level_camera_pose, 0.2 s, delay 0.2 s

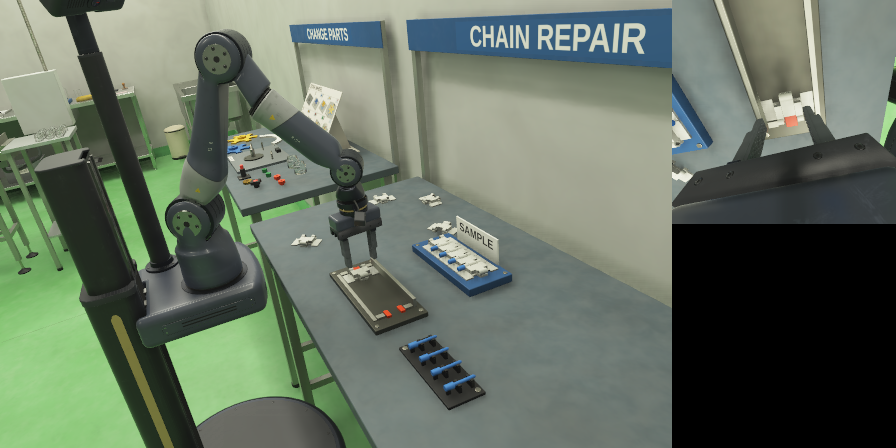R -27 556 1010, 0 100 0, -90 0 -43, 55. Base. Camera 614, -6 41 91, 99 15 0
R493639503500600500410500457055 B500500500

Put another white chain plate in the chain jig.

R511631518500600500459500409055
